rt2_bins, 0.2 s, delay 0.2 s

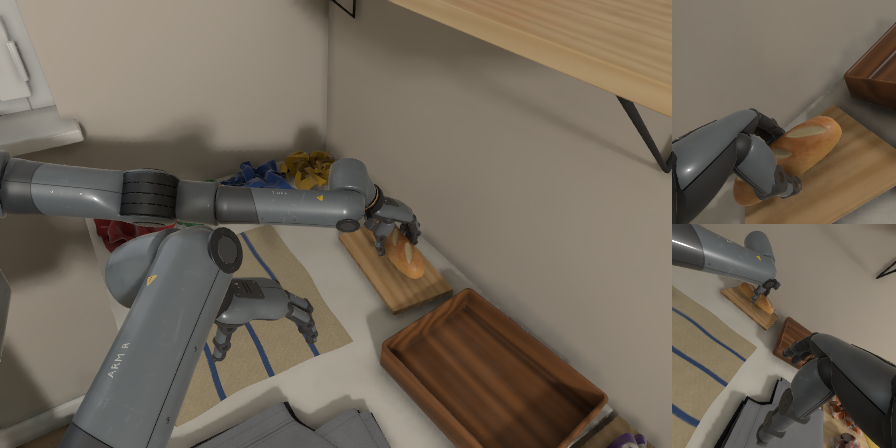R 472 -143 210, 0 0 -100, 99 11 0, 96, tips 17 -13 122, 29 106 123, 6 107 125, -18 107 121. L 826 92 65, 5 0 -100, -100 -4 -5, 50, tips 17 -14 124, 27 -80 125, 6 -81 125, -16 -81 121. Camera 405 -538 740, 31 70 -64, 92 -38 3

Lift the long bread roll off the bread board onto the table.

0 128 128 140 128 128 128 0 128 128 128 128 128 128 128 128 128 128 128 128 128 128 141 128 128 128 164 127 127 127 128 130 128 128 129 127 128 128 128
